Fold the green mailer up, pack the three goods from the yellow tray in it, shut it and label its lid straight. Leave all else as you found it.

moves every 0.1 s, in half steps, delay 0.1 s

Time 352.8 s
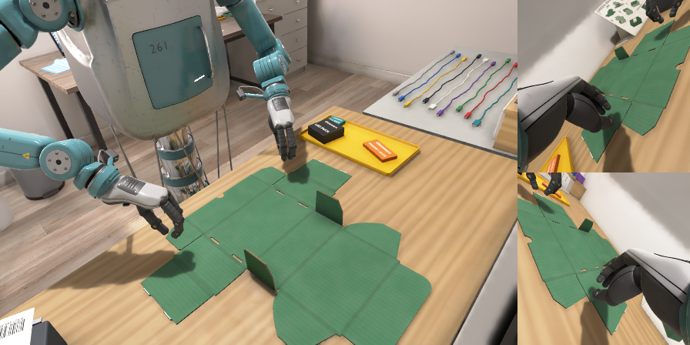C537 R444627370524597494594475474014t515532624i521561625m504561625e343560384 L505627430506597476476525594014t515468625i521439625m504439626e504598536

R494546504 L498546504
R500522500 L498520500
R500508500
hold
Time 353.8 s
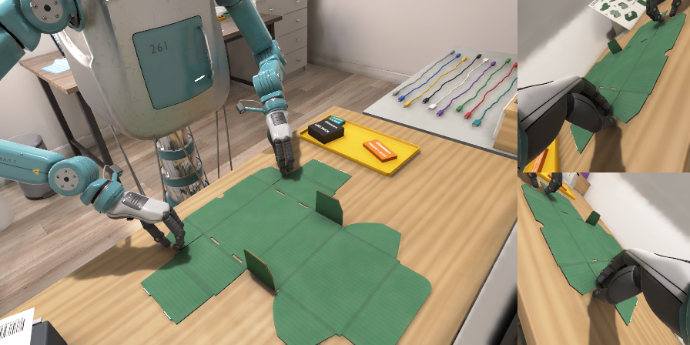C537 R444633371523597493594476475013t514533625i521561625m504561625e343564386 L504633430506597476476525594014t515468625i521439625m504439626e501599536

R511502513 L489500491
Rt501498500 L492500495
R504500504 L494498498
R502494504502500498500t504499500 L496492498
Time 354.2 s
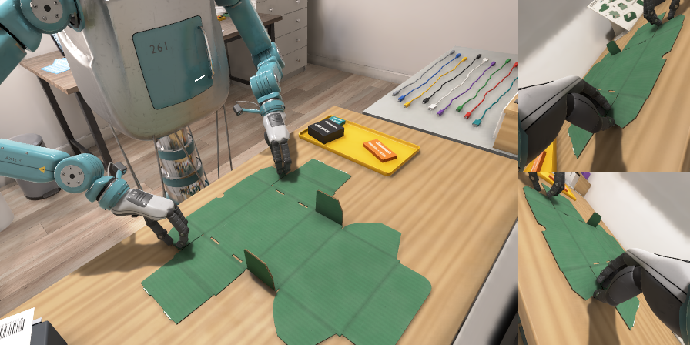C537 R445633372523597493594476475015t512531624i521561625m504561625e344566386 L502633429506597476476524594016t513469625i521439625m504439626e500599535

R502484504 L496484498498500502500
R504478502502500496500t505502500 L496478496496500502500t503497499e510496499
R508474505502498494500 L494476496496500502500t504496499
R513466511504498494500t506504500 L489468489496502504500t505495499
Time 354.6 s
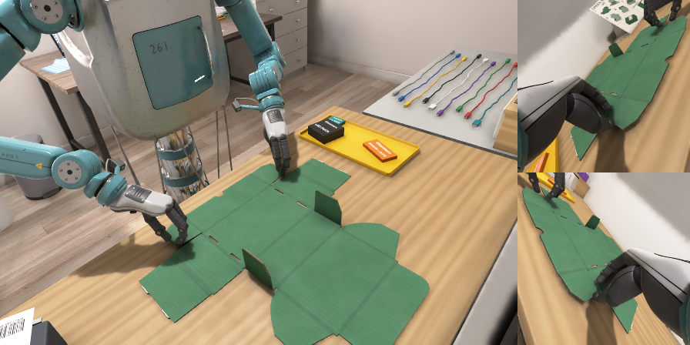C537 R445629373525597495593475475018t512528625i521561625m504561625e343563385 L502629428506597475476526593017t512471625i521439625m504439626e501599535

R519456519505498492500t506506499 L481458483494502506500t506495499
R526456528507498492500t507507499 L472456474491502507500t507494499
R532464532507498492500t509509499 L466466469491502507500t508493499
R539478537507498492500t510510499 L461480463494502506500t510492499
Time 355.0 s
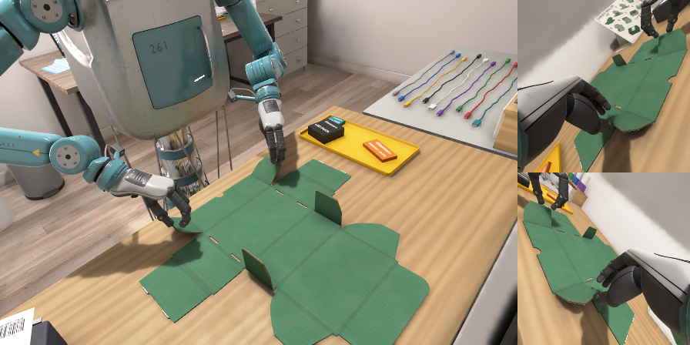C537 R450620377529596497593472476019t510527625i521561625m504561625e344562384 L497620424502595470476530592017t510471624i521439625m504439626e501599530

R543496541507500492500t511511498 L459498459496502506500t511492499
R545520539506500496500t512511498 L463520457t510494499
R542538533 L469534460502500502500t504500500
R536540529500500502500t500498501 L470540466t498504501
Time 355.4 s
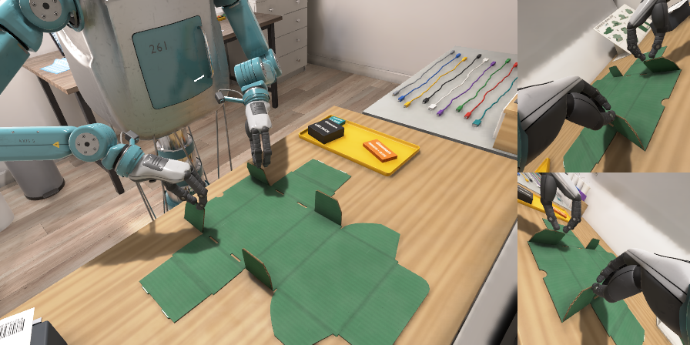C537 R458622386530595501592471475007t522540623i521561625m504561625e349572386 L489621416499595469476530592007t523460622i521439625m504439626e496602522

R532536530500500502500t498496501 L470538470502500500500t496506502
R526538528t497495501 L472540476t496506502
R520540522502500502500t496495501e523532516 L480542478502500500500t496505502
R513528511t496495501e516516507 L489528487t496505501
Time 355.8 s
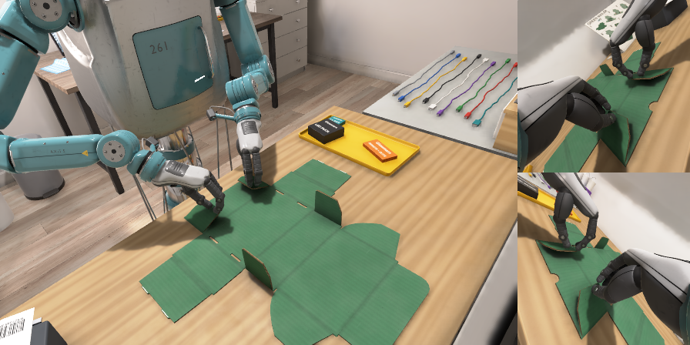C537 R464630391529596502593473475011t519536624i521561625m504561625e355581391 L483630410499596471476528593012t518466624i521439625m504439626e490604518

R506510502t496496501e506506502 L496510496
Rt496496501e500500502 Lt498503500
Lt498503500
Rt497496501
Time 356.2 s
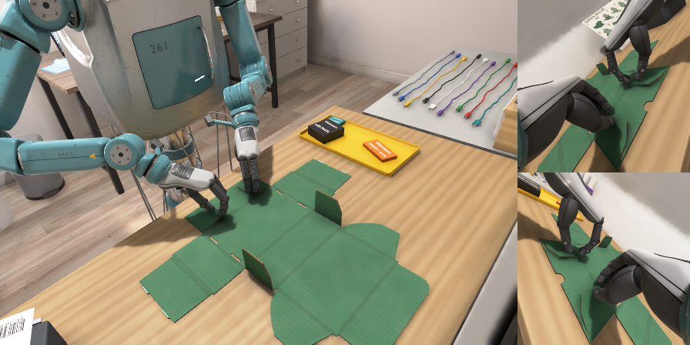C537 R465631392529596502593473475013t516534624i521561625m504561625e356582391 L483631409499596471476528593014t516467624i521439625m504439626e489603517

Rt497496501
R498496498t497493501i500503500m500503500 L502496502t498503501
R493454491t496486501i500508500m500508500 L508458507
R495412486498496502500t498479499i500514500m500513500 L517420511500498500500
R520414477495478510500t500479499i500517500m500517500 L541418521502492500500
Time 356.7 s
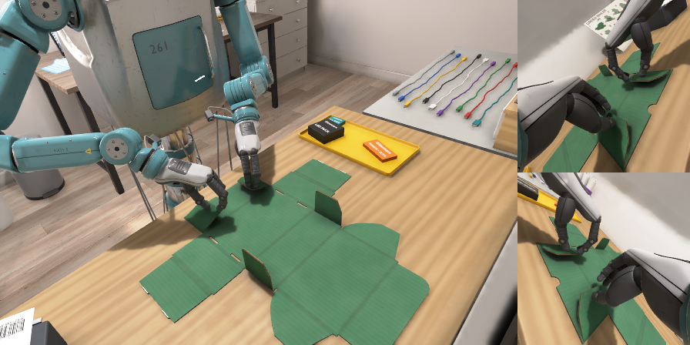C537 R464621390528596501593473476032t513521625i521569625m504569625e355577387 L484622411499596471476528593017t514470625i521439625m504439626e491603517

R548442471493460518500t502486499i500516500m500516500 L566440527502484498500t501498500
R565472465492450521500t502495500i500510500 L588474533504478498500e533492518
R572494469492446523500 L596498533504474498500e532492526
R574508471492446523500 L600508535504474496500e526492528
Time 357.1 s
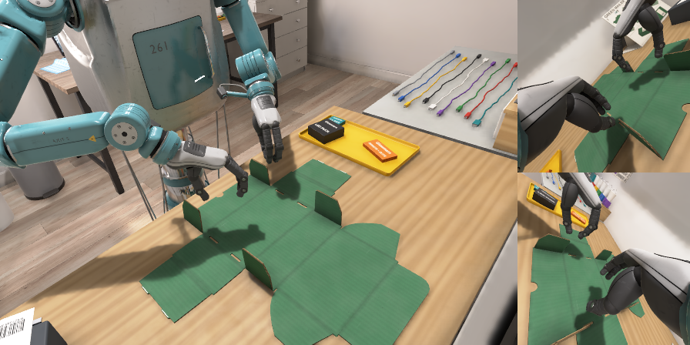C537 R475615384512599503599487510060t515509624i521584626m504584625e374569374 L502615417504596473462526589015t515468625i521439625m504439626e498601520

R570524475492448521500 L602510536504474496500e520492528
R549560482495462516500 L602512536504472496500e518492523
R525590492495480508500 L600514533504472496500
R506580496498492502500 L600514533504474496500
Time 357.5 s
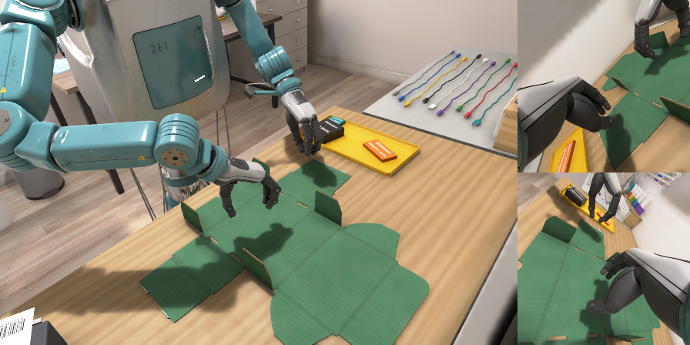C537 R486626380500600501593500537060t515509624i521584626m504585625e394570374 L524618425511597478446525580015t515468625i521439625m504439626e502599525

R502550498 L594520531502474496500
R500532500 L570548523502480496500
R500530502 L541574513502488498500
R498520500 L518568505
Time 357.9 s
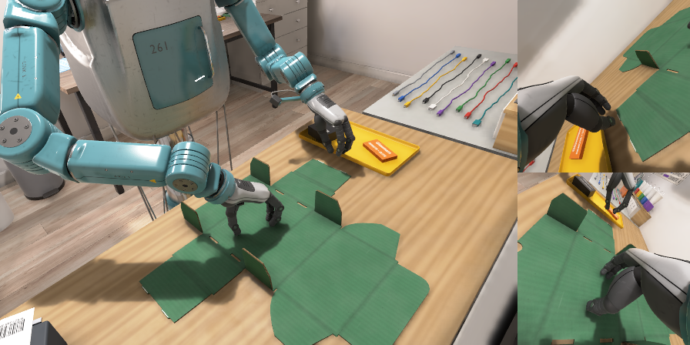C537 R486634380501600501592499538061t515508624i521584626m504584625e395574377 L539627430515597482435524572015t515468625i521439625m504439626e503599527

L504544500500498498500
Rt500502500 L500522496
hold
hold
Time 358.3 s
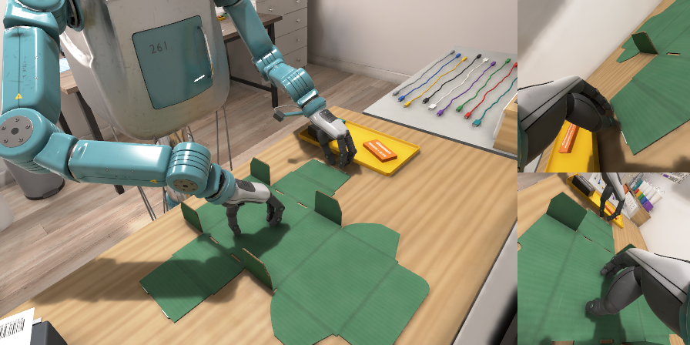C537 R486634380501600500592499538061t515508624i521584625m504584625e395574377 L540633430517597482435525572015t515468625i521439625m504439626e501600528

hold
Rt499503501i500501500
hold
Rt499504501
Rm500500501
Rt500502500i500500499
Rt500505500i500497500m500498500
Rt500509499i500494500m500497500 L502502498
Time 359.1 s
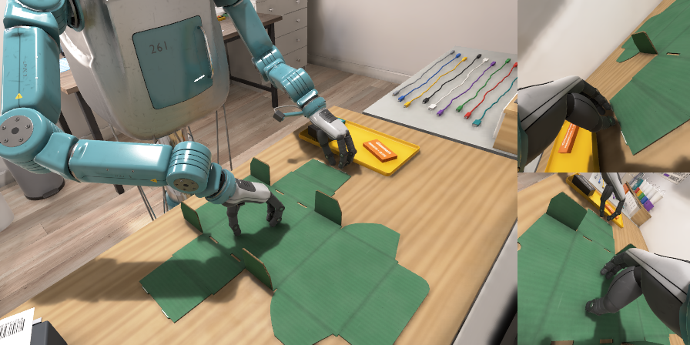C537 R486634380500600500592500538061t516508625i521583625m504584625e395573377 L540633430517597482435525572015t515468625i521439625m504439626e501600528

Rt500511499i500494500 L500502496
Rt500510500i500496500 L496500494
Rt500507500i500499500m500498500 L493500489
Rt500505500i500501500m500499500 L491500489
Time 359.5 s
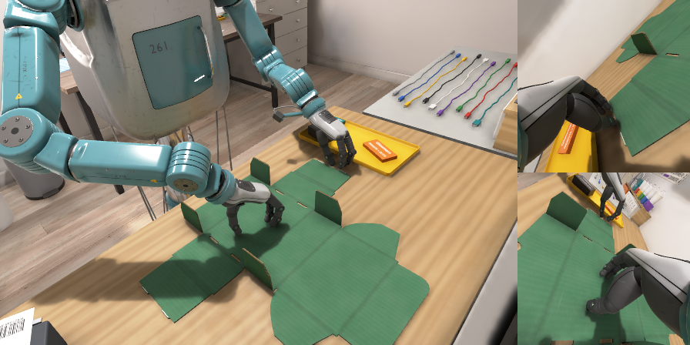C537 R486634380500600500592500538056t516510624i521579625m504583625e395573377 L539633429517597482435525572015t515468625i521439625m504439626e500600527

Rt500503500i500502500 L491502489
Ri500503500 L493502491
Rt500502500 L494500494t503500500
Rm500501500 L496490496t505500500
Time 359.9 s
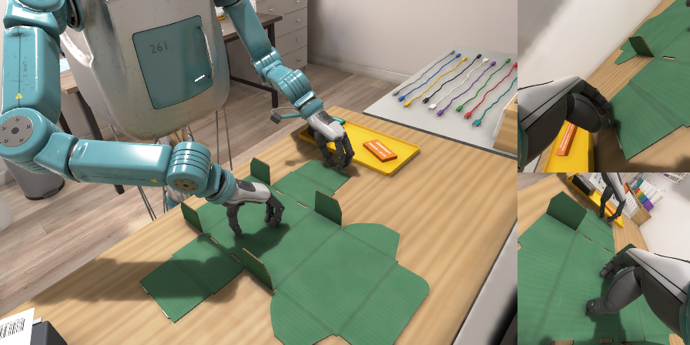C537 R486634380500600500592500538057t516510624i521580625m504583625e395573377 L538633428517597482435525572014t511468625i521439625m504439626e499600526

Rt499501500i500503500 L494480494498500500500t506500500
L493474491t507500500
L491472489498500500500t508499500
L485466485496500500500t509499500e505498490
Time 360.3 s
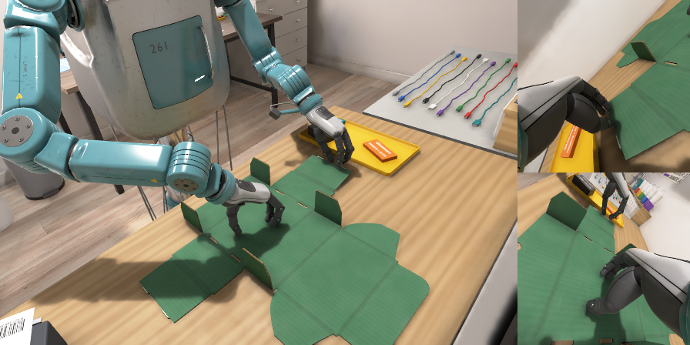C537 R486634380500600500593500538057t516510624i521580625m504583625e395573377 L537628428518597481435526572015t510468624i521439625m504439626e500600525

L479462480494496502500t511499500
L476462476492490503500
L470466470492484503500t513499500
Rt500501500 L464472465492482503500t514499500
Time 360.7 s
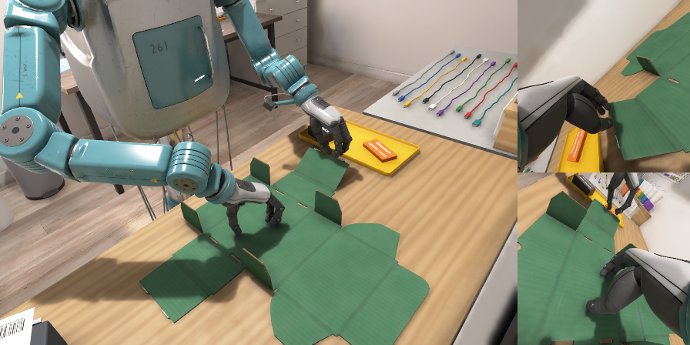C537 R486634380500600500593500538058t515509624i521581625m504583625e395574377 L533620424518596478431528566014t517468624i521439625m504439626e498601520

Ri500503501 L468476468492480501500t503500500e477504460
L470482470492480501500t495500500e493498463
L472490472492484501500t493500500e498498472
L482514493484498499500e498504522
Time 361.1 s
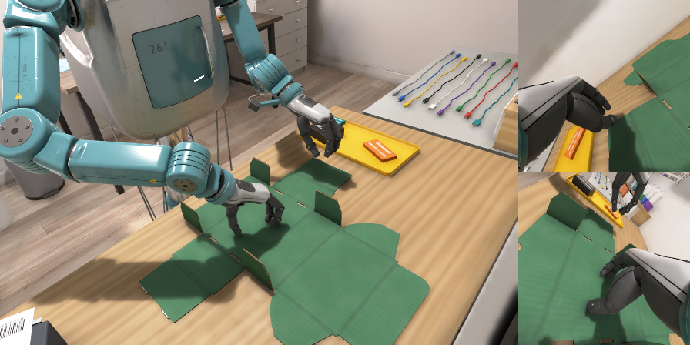C537 R486634380501600500592499538058t516510624i521581625m504584625e395574377 L526616417520595475422531554014t518467624i521439625m504439626e494601512

L495536520474510496500
L500550532472516496500
L496554530476516498500
L491558519486510499500
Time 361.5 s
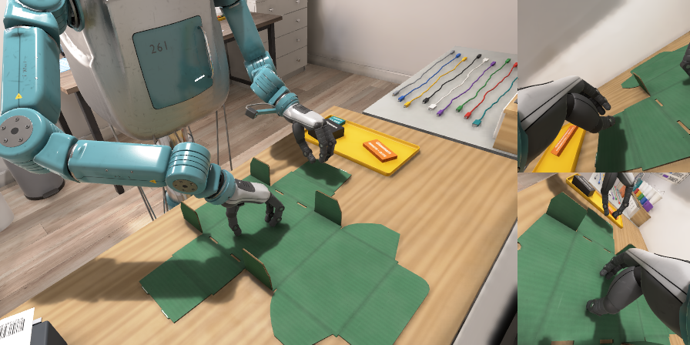C537 R486634380501600501592499538058t515510624i521581625m504584625e395574377 L525624422519588457428543554014t516467624i521439625m504439626e493603528

L487558511
L490538501
L492516495
hold
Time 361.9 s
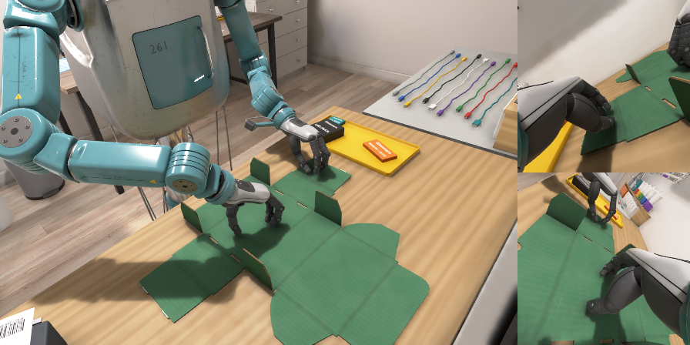C537 R486634380501600501592499538058t515510624i521581625m504584625e395574377 L522632423519587454429544554013t515467624i521439625m504439626e489604531

Lt500501501
L500494498500502498500t500502501
L498484496500502496500
L498478496498502496500
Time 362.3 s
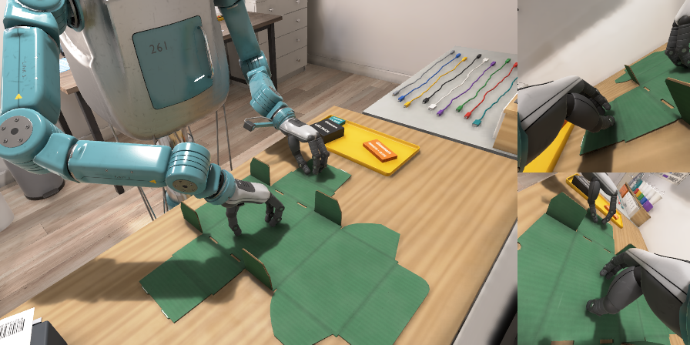C537 R486634380501600501592499538058t515510624i521581625m504584625e395574377 L522631422520587454430545555014t515468625i521439625m504439626e489604531

L496476496498502496500
L496478496500502496500
L495476492498502496500e510498497
L491472487498504494500
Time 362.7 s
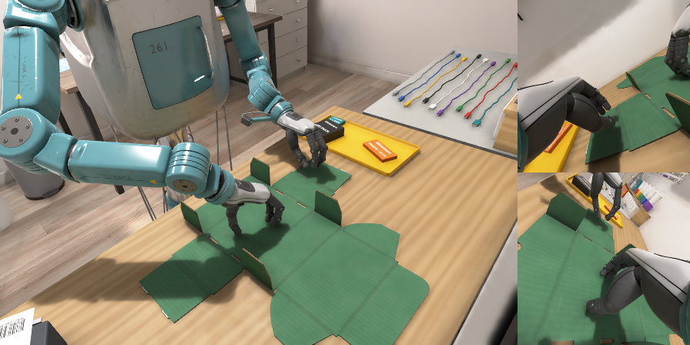C537 R486634380501600501592499538058t515510624i521581625m504584625e395574377 L521625421522585453432548556014t515468625i521439625m504439626e490604531

L487466485499504492500
L481464483496504494500
L479466480496504494500
L478470476499504492500
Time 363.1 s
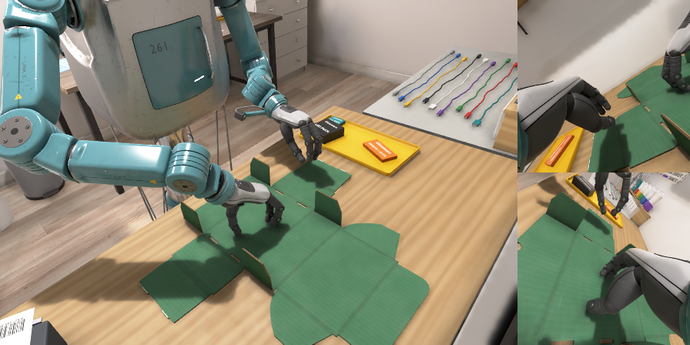C537 R486634380501600501592499538058t515510624i521581625m504584625e395574377 L517618418525583451436553557014t515468625i521439625m504439626e490604528

L474474474499504492500
L474478472498510494500
L472482472500518494500
L472488470502522494500
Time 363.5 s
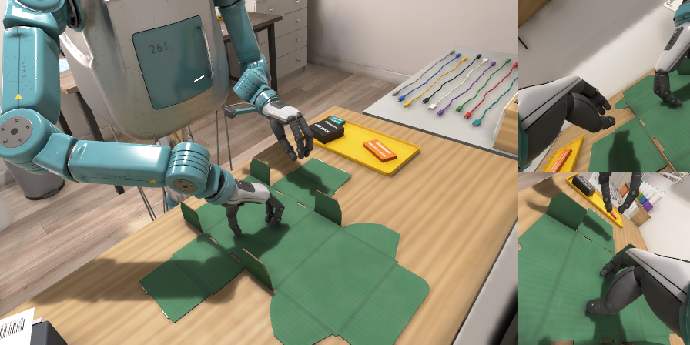C537 R486634380501600501592499538058t515510624i521581625m504584625e395574377 L511613412526582448444556561014t515468625i521439625m504439626e490604524

L472490468504524496500
L470494468504526496500
L470500468502524496500e531488482
L470506468502514498500e514494477
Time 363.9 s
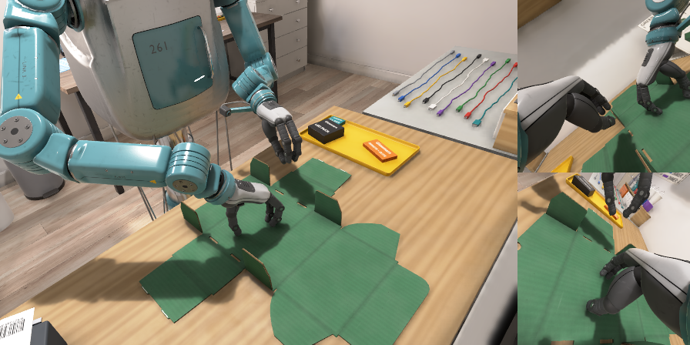C537 R486634380501600501592499538058t515510624i521581625m504584625e395574377 L504611406519582446458556571014t515468625i521439625m504439626e496602520

L472506470e500498472
L481506481e497498482
hold
hold
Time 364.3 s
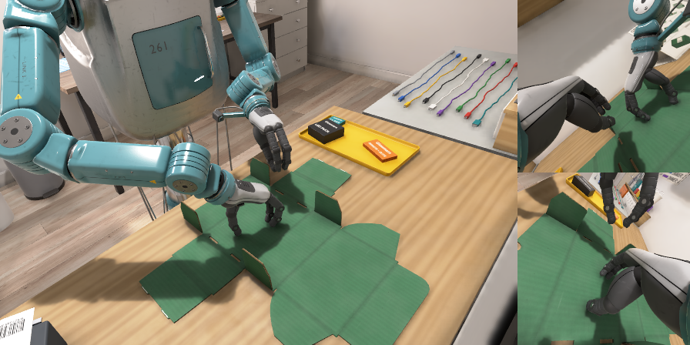C537 R486634380501600501592499538058t516510624i521581625m504584625e395574377 L500612402518582446459556572014t515468625i521439625m504439626e496601516

hold
L534494527504498502500
L568492555508494503500
L588502563516488505500
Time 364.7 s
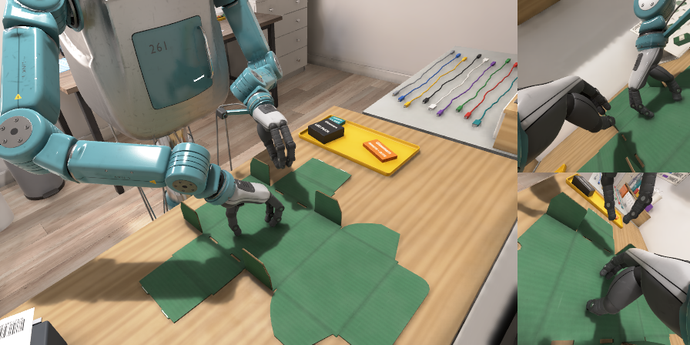C537 R486634380501600501592499538058t516510624i521581625m504584625e395574377 L507611408519584449457554573014t515468625i521439625m504439626e500600521

L588516557521484508500e550478532
L590522553525482510500e548476524
L590524555525480510500e543476521
L590526555525480510500e537476519
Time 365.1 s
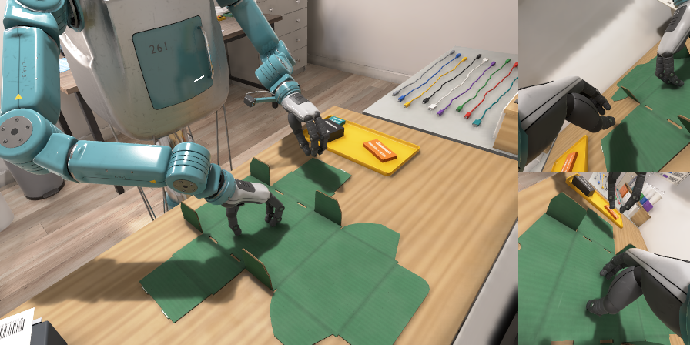C537 R486634380501600501592499538058t515509624i521581625m504584625e395574377 L526615421518592466445538574014t515468625i521439625m504439626e510595527

L585534550525482510500e531478514
L562558535518486507500e513490511
L537580519512490503500
L515572509
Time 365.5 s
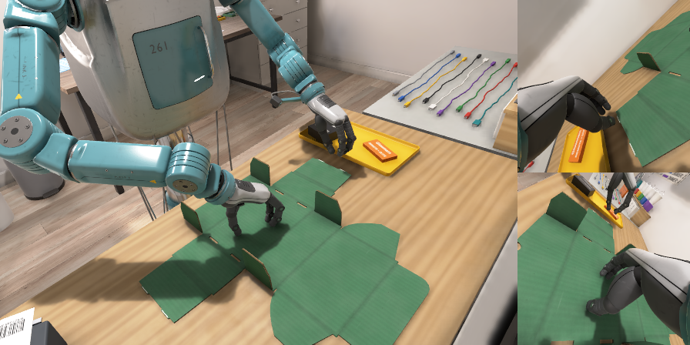C537 R486634380501600501592499538058t515509624i521581625m504584625e395574377 L539627429516597481435525572014t515468625i521439625m504439626e513593529

L504544502
L500520498
L500508498
hold
